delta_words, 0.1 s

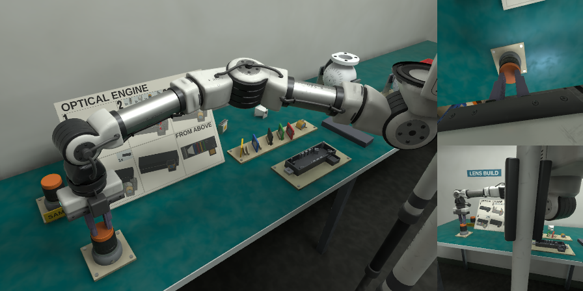R -226 552 434, 0 100 0, 79 0 61, 20. Base. Camera 657, 3 60 80, 100 -5 0

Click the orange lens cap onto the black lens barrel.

R up 4 open 36 B500500500
